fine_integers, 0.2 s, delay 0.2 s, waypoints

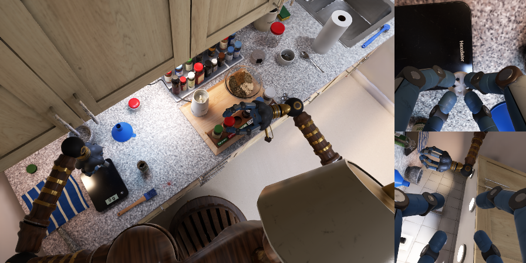R 477 -138 330, 0 100 0, 41 0 91, 67, tips 0 -43 179, 43 0 179, 0 43 179, -43 0 179. L 507 472 98, 2 0 -100, 52 85 1, 22, tips 0 21 177, 23 0 178, 0 -21 177, -22 0 178. Base. Camera 131 127 1333, 32 -12 -94, -25 -97 3
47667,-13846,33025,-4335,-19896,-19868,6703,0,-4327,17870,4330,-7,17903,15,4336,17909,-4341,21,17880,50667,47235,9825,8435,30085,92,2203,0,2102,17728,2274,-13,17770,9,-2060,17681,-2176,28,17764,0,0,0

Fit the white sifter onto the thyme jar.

47658,-13810,33021,-4340,-19891,-19874,6711,0,-4334,17867,4341,-9,17897,15,4345,17904,-4353,21,17875,48401,38710,12425,9104,30059,-90,708,0,1640,17502,1387,-12,17344,10,-1413,17314,-1293,25,17341,15,-22,-2
